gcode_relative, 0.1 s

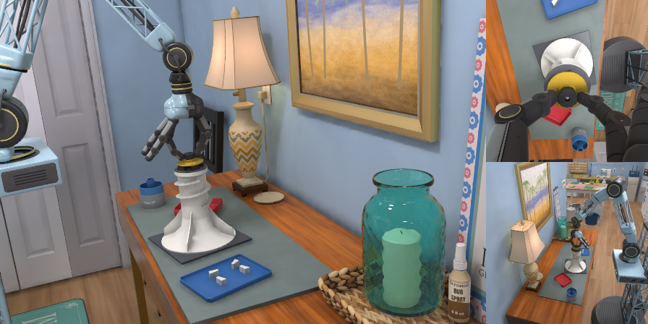R 527 -223 1057, 0 0 -100, -98 22 0, 29, tips 0 -27 176, 30 121 160, 0 26 179, -30 125 157. Camera -22 -1596 1414, 45 85 -26, 87 -49 -8

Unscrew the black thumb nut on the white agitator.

G91 G1 X0.0 Y0.0 Z0.0 A0.0 B0.0 C8.4 S12.5
M100 (thumb) 0.0 5.6 -1.4
M100 (index) 0.0 -2.4 2.3
M100 (middle) 0.0 -8.0 -2.4
M100 (ring) 0.0 -3.5 3.0
